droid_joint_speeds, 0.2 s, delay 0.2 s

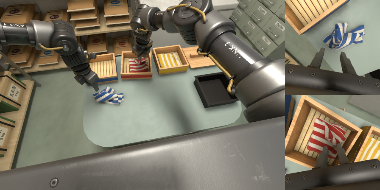R joints 89 -2 -127 45 -54 15 112, 699 -117 95, 20 0 -98, 54 -83 11, 25. L joints 97 19 -120 97 -62 3 122, 521 170 121, 0 0 -100, -71 -70 0, 45. Torso joints 803. Camera 115 -12 681, 48 -9 -87, -18 -98 0

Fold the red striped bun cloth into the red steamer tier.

[-0.02, -0.08, -0.12, -0.10, 0.08, 0.10, -0.54, 0.75, 0.00, 0.00, 0.00, 0.00, 0.00, 0.00, 0.00, 0.59, -0.001]
